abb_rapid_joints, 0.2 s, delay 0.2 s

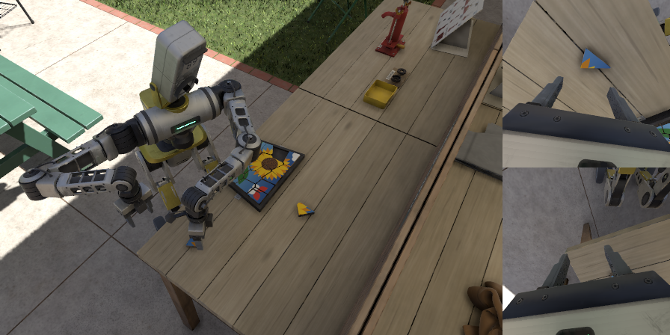R joints 113 77 -95 133 -74 99 -138, 300 -281 109, 0 0 -100, -26 96 0, 65. L joints 91 -15 -81 55 85 -98 124, 451 -134 70, 0 0 -100, -82 58 0, 83. Torso joints 261. Base. Camera 1054 -321 1173, -53 34 -78, 54 84 0
T_ROB_R: MoveAbsJ [113.1,77.2,-95.2,133.1,-74.4,99.1,-138.4], vmax, fine, tool0;
T_ROB_R: g_MoveTo 65.3;
T_ROB_L: MoveAbsJ [90.5,-14.9,-80.6,55.0,85.1,-97.8,124.2], vmax, fine, tool0;
T_ROB_L: g_MoveTo 83.1;
Set_torso [261.3];
Set_base [0.0,0.0,0.0];

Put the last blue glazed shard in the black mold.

T_ROB_R: MoveAbsJ [113.0,77.0,-95.2,133.1,-74.5,99.0,-138.3], vmax, fine, tool0;
T_ROB_L: MoveAbsJ [90.6,-14.6,-80.5,55.4,85.0,-97.9,124.4], vmax, fine, tool0;
Set_base [-25.2,1.1,-3.5];
